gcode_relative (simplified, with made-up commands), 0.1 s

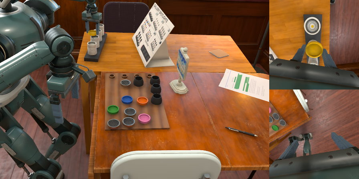R 399 -331 319, 1 0 -100, 0 -100 0, 110. L 161 585 144, 0 1 -100, -100 10 0, 54. Base. Camera 693 -911 838, -13 80 -58, 98 20 5

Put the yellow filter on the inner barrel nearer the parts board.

T2 G91 G1 X0.4 Y7.3 Z-2.9 A0.0 B0.0 C0.0 S49.3
